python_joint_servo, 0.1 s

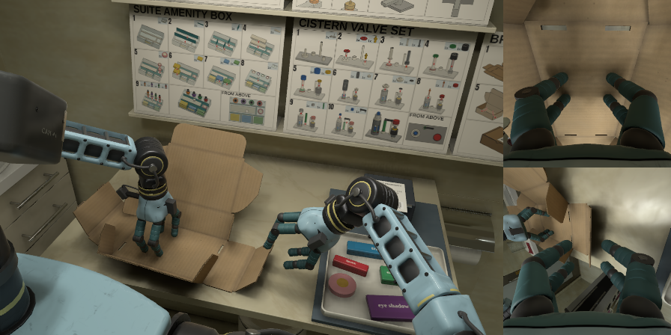R joints 51 66 -47 101 -68 75 -58, 476 -215 92, 7 67 -74, -8 -74 -67, 40, tips 19 -28 132, 19 28 131, -19 29 131, -19 -28 131. L joints 110 15 -126 83 -64 64 49, 509 70 18, 0 0 -100, 99 -11 0, 52, tips 18 34 131, 19 -34 131, -19 -34 131, -19 34 131. Torso joints 653. Base. Camera -146 -289 690, 82 18 -55, 23 -97 2
right.servo_j([0.889, 1.160, -0.821, 1.768, -1.190, 1.309, -1.008])
right.gripper.move(0.040)
right.move_thumb(0.019, -0.028, 0.132)
right.move_index(0.019, 0.028, 0.131)
right.move_middle(-0.019, 0.029, 0.131)
right.move_ring(-0.019, -0.028, 0.131)
left.servo_j([1.925, 0.268, -2.203, 1.451, -1.123, 1.116, 0.856])
left.gripper.move(0.052)
left.move_thumb(0.018, 0.034, 0.131)
left.move_index(0.019, -0.034, 0.131)
left.move_middle(-0.019, -0.034, 0.131)
left.move_ring(-0.019, 0.034, 0.131)
torso.move(0.653)
base.move(0.000, 0.000, 0.000)

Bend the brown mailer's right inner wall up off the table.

right.servo_j([0.889, 1.154, -0.829, 1.777, -1.213, 1.297, -1.001])
right.gripper.move(0.039)
right.move_index(0.019, 0.027, 0.132)
left.servo_j([1.911, 0.267, -2.212, 1.450, -1.133, 1.099, 0.857])
left.gripper.move(0.057)
left.move_thumb(0.018, 0.035, 0.132)
left.move_index(0.019, -0.038, 0.132)
left.move_middle(-0.019, -0.032, 0.131)
left.move_ring(-0.019, 0.035, 0.131)
